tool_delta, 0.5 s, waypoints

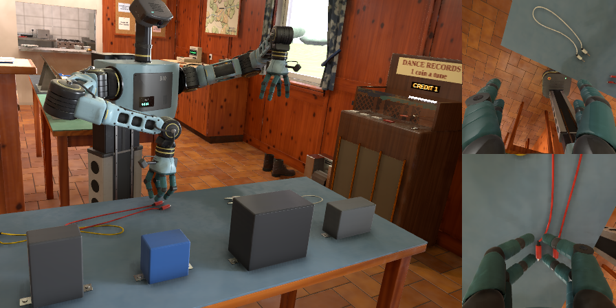R -188 516 1171, -8 99 -9, -74 0 68, 11, tips 19 -14 129, 19 13 129, -19 13 129, -19 -13 128. L 186 212 1508, 0 100 0, -60 0 -80, 112, tips 19 66 131, 19 -66 131, -19 -66 131, -19 66 131. Base. Camera 571, 3 29 96, 100 -9 0

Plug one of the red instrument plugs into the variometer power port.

R493500538500501500512t500495501i500507502m500507502r500494503 L500500500 B500500500
